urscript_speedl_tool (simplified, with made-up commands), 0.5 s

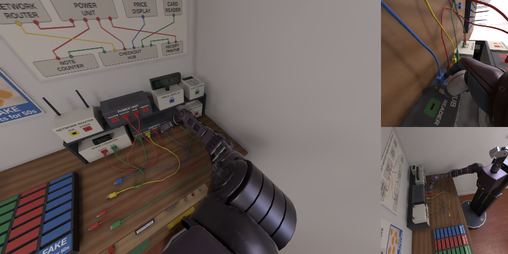R -163 578 558, -36 72 59, -81 8 -59, 7, tips 17 26 104, 12 54 106, 6 38 53, -9 36 47, -18 35 43. Base. Head -52 45. Camera 622, 0 71 71, 100 0 0

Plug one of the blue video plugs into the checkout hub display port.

speedl(in_tool([0.012, 0.005, -0.017, -0.01, -0.04, 0.22]), a=5)
rq_move(255)
set_thumb([-0.001, -0.011, 0.004])
set_index([-0.001, 0.008, 0.004])
set_middle([0.000, 0.000, 0.000])
set_ring([0.000, 0.000, 0.000])
set_little([0.000, 0.000, 0.000])
set_base([0.000, 0.000, 0.000])
set_head([0.00, 0.00])
